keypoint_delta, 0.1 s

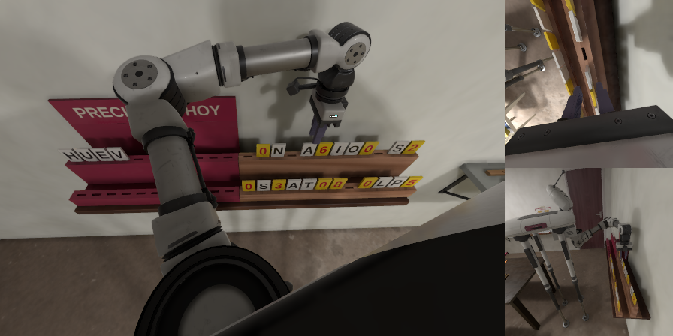R 178 367 401, 0 100 -1, -2 1 100, 26. Base. Head -23 52. Camera 1428, 0 79 61, 100 0 0

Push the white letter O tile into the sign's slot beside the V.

R554500502501501501501500501 B500500500 E500500
